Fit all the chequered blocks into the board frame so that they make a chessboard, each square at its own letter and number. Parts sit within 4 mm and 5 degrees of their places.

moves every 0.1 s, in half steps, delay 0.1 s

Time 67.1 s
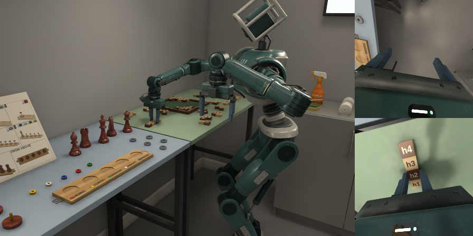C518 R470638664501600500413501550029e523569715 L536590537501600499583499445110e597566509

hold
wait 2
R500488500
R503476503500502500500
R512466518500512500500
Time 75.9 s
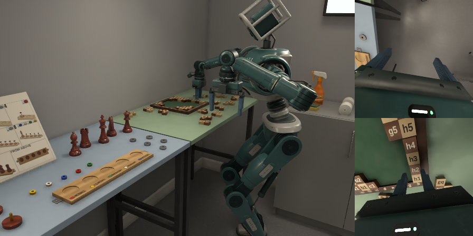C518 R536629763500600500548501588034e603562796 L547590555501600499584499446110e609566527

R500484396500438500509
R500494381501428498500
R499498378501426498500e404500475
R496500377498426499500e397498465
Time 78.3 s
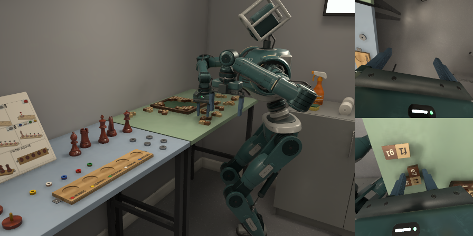C518 R537634681501600500406501534043e541568755 L547590554501600499584499446110e609566527

R501518498
R500510500
hold
hold
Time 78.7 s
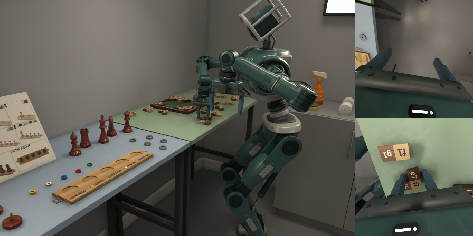C518 R537638681501600500406501534043e542570755 L547590554501600499584499446110e609566527

R500500500500500500474
hold
hold
hold
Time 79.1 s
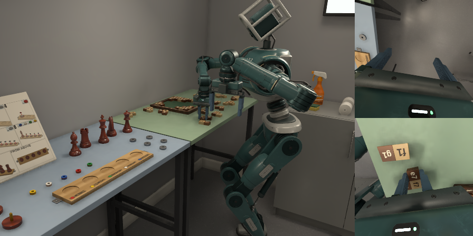C518 R537638681501600500406501534029e542570755 L547590554501600499584499446110e609566527

hold
hold
R500490500
R498478504
R490468518500502500500
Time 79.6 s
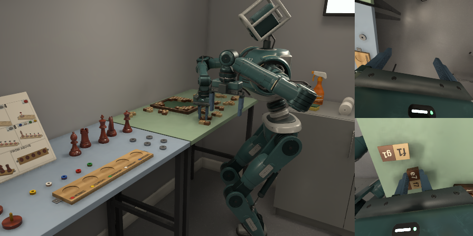C518 R537637681501600500406501534028e542570755 L547590554501600499584499446110e609566527

R479464539500504500500
R465466568500506500500e535470556
R453468591500506500500e549472568
R446476603500506500500e556478569
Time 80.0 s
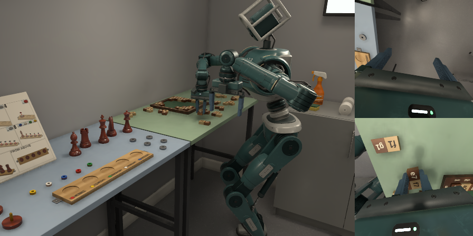C518 R533630689500600500407501536028e546565763 L547590554501600500584499446110e609566527

R443488609502508501500
R443494609502508501500
R443496609502508501500
R444500607500508500500
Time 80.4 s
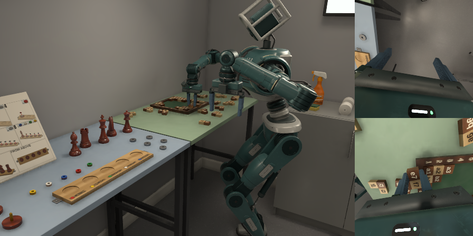C518 R520627713500600500409500541028e559562777 L547590554501600500584499446110e609566527

R444502607500508500500
R444500607502508501500
R444500607502508501500
R443502609502508501500e507496505
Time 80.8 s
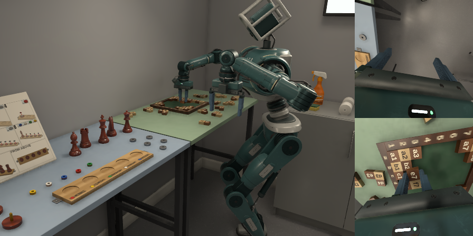C518 R508627736500600500411501546028e566562783 L547590554501600499584499446110e609566527

R445504605502508501500e500496500
R449506596501506503500e493498497
R458508578500506500500
R470506555
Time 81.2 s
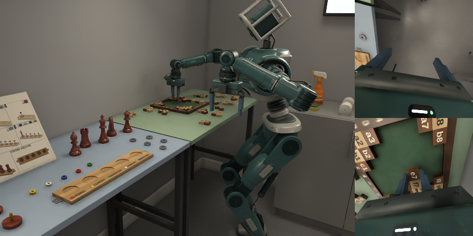C518 R497628759500600500414500551028e567562783 L547590554501600499584499446110e609566527

R483506530502502501500
R493506512
R497506503
R500506500
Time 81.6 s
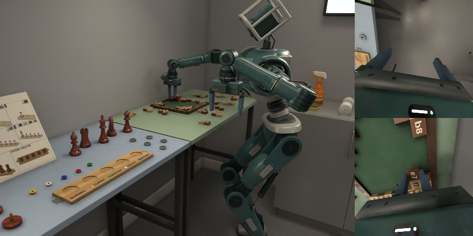C518 R492629767500600500415500553028e565562782 L547590554501600499584499446110e609566527

R501506498
hold
hold
hold
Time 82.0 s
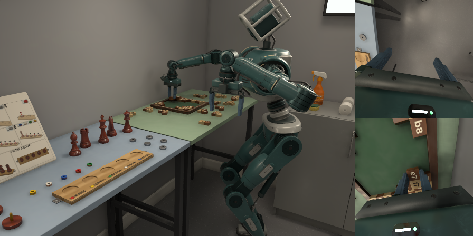C518 R492630767500600500415500553028e565563782 L547590554501600499584499446110e609566527

R500502500
R501504498498500499500
R501506498
R498506499
R500508500
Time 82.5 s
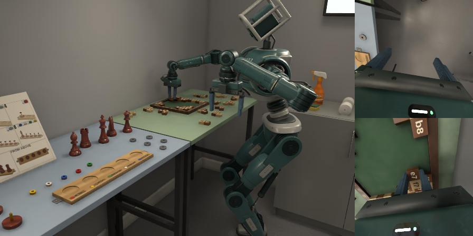C518 R492631767500600500415501553028e565563782 L547590554501600499584499446110e609566527

R500508500
R501508503
R500506504
R500506504
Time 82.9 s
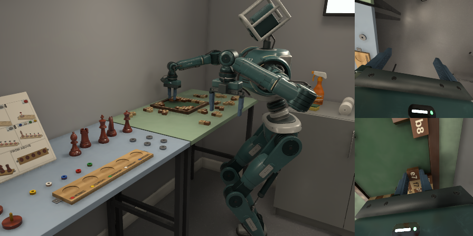C518 R492633767501600500415501553028e564564782 L547590554501600499584499446110e609566527

R499508502
R500510500
R500510500
R500508500
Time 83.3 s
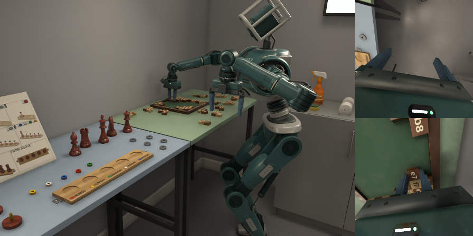C518 R492635767500600500415501553028e564564782 L547590554501600499584499446110e609566527

R500506500
R500504500500500500510
R500502500500500500506
hold
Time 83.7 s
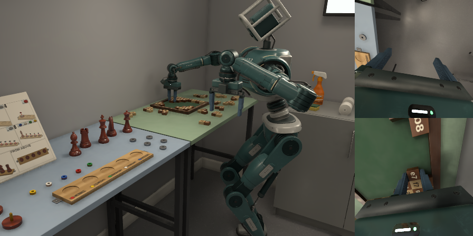C518 R492636767500600500415501553035e564565781 L547590554501600499584499446110e609566527

hold
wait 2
R500484500
R504470502499502502500
R520460510499512502500
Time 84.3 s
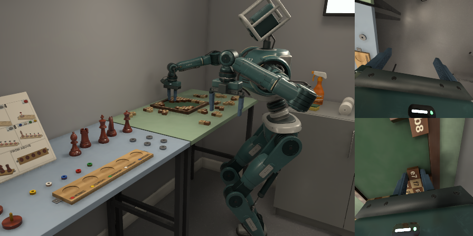C518 R492634767500600500415500553034e564565781 L547590554501600499584499446110e609566527

R538458523500524500500
R566468539500540500500
R590482553500556500539
R606492562500564500500
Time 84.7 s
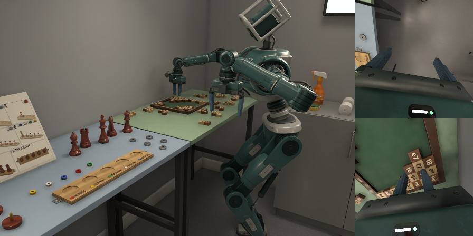C518 R503626774499600500430500572034e574562787 L547590554501600500584499446110e609566527

R609498561499566497500
R609502561499568497500
R608502563500568500500
R608500563500566500500
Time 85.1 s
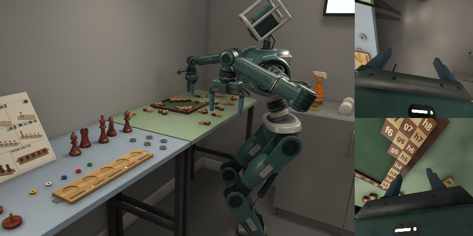C518 R527626787499600500474500597068e598562795 L547590554501600500584499446110e609566527

R606500562499566497500
R608500563499566497500
R610502564500566500500
R608502563500566500500e594500477 Le502500501
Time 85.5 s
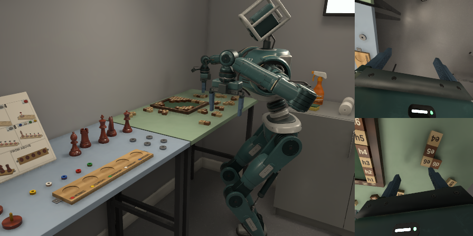C518 R550625801499600500524500597073e622561795 L547590554501600499584499446110e609566527

R606504562501566498500e585504473
R596510556501560498500e570502473
R580512547501550498500e553498477
R556508532500534500500e533498483
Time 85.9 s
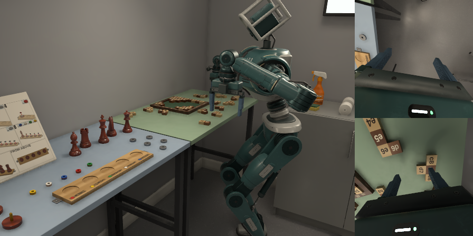C518 R572627814500600501566500575073e641561789 L547590554501600499584499446110e609566527

R530506517500518500500e516500492
R514506508e506502496
R503506503
hold
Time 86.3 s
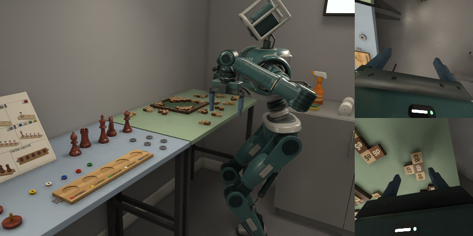C518 R578628818500600501575500567073e646561787 L547590554501600499584499446110e609566527

hold
hold
R501508498498500499500
R501518498
R500524500
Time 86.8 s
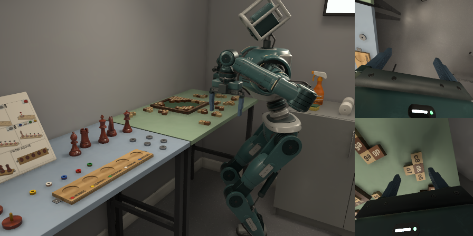C518 R578629818500600500574500567073e646561787 L547590554501600499584499446110e609566527

R500528500
R502528501
R502524501
R500516500
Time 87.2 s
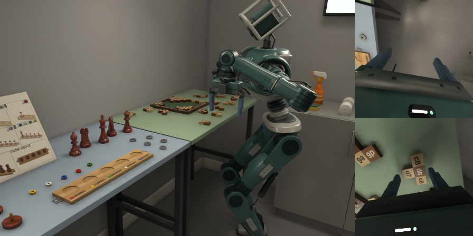C518 R578635818500600500575500567073e645561788 L547590554501600499584499446110e609566527

R498508499
hold
R500500500
R500500500500500500474
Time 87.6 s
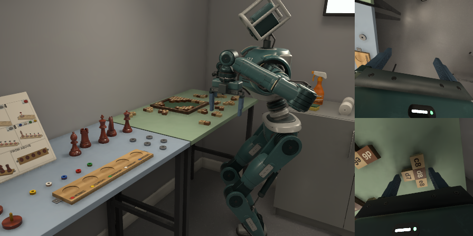C518 R578637818500600500574500567073e644561788 L547590554501600499584499446110e609566527

hold
hold
hold
hold
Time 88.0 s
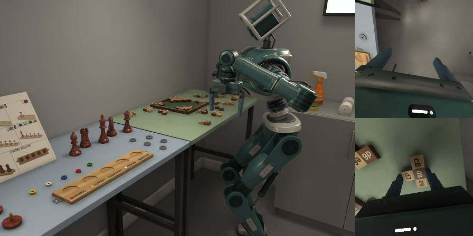C518 R578637818500600500575500567059e644561788 L547590554501600499584499446110e609566527

hold
R500490500
R498478499
R483470489500490500500
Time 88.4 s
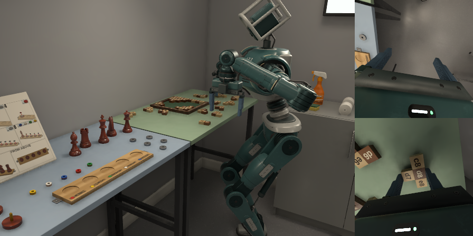C518 R578636818500600500574500567058e644561788 L547590555501600499584499446110e609566527

R462466477500478500500e484502508
R436466462500464500500e463506517
R412466450500452500500e440506525
R400476443500444500500
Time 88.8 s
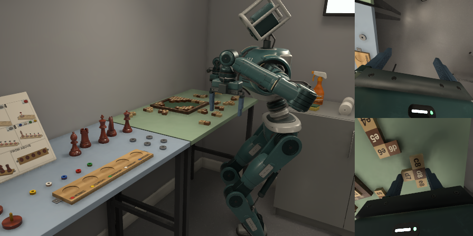C518 R568628811500600500559500581058e641561789 L547590554501600499584499446110e609566527

R397486439500442500500
R396494439500440500500
R397498439500442500500
R397500439500442500500
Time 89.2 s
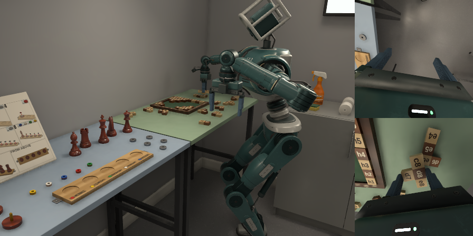C518 R545626798501600500519500598058e622561795 L547590554501600499584499446110e609566527

R396500439500442500500
R397500441499442502500
R397500441499442502500
R399500440500444500500e395496477
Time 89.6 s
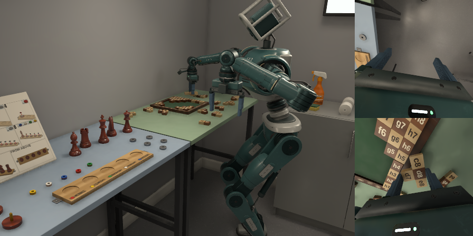C518 R523626785501600500474500597058e599561795 L547590554501600499584499446110e609566527

R399500440500442500500e394494468
R395500441499442502500e396496458
R399502442501444503500
R408504446501448503500
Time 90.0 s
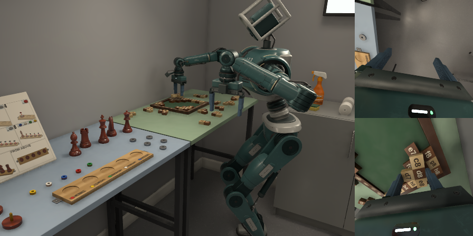C518 R500626772501600500436501576058e575561788 L547590554501600499584499446110e609566527

R425508456500456500500
R450508470500470500500
R470506483500484500500
R489506495501494503500
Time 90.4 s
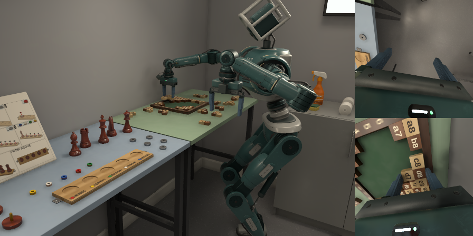C518 R486628763501600500417501555058e559562777 L547590554501600499584499446110e609566527

R498508499
R501508503500500500500
hold
R500502500
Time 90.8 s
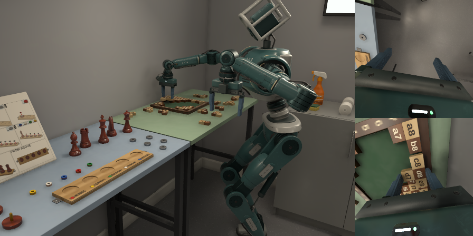C518 R485629763501600500416500554058e558563776 L547590554501600499584499446110e609566527

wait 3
R498500499
R498504499
R497506501500498500500
R497506501
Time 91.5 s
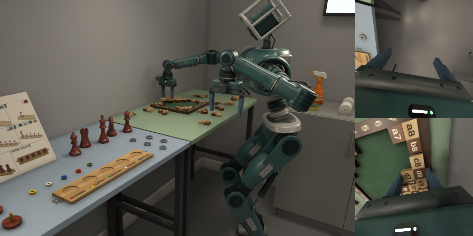C518 R485630763501600500416500554058e557563776 L547590554501600499584499446110e609566527

R500506500
R500506500
R502506501
R503506499
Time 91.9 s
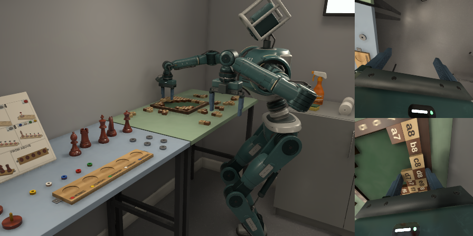C518 R484631763500600500415500553058e557564776 L547590554501600499584499446110e609566527

R503508499
R502508501
R500510500
R500510500
